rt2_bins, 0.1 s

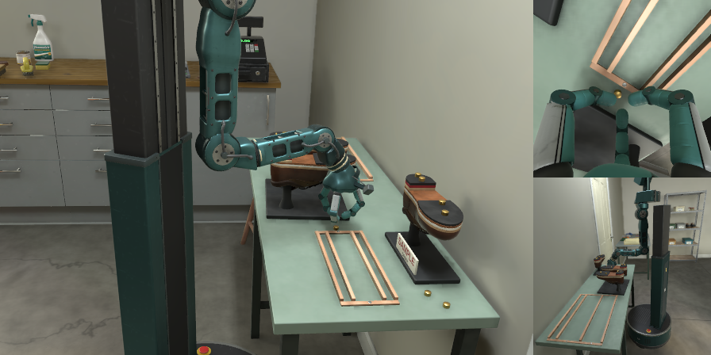R 327 193 39, 0 0 -100, -88 -47 0, 20, tips 0 -18 137, 16 9 136, -16 9 137. Base. Camera 513 -1015 657, -28 88 -39, 95 32 3

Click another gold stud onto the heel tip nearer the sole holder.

0 128 130 124 128 128 128 220 128 128 128 128 128 128 128 128 128 128 128 128
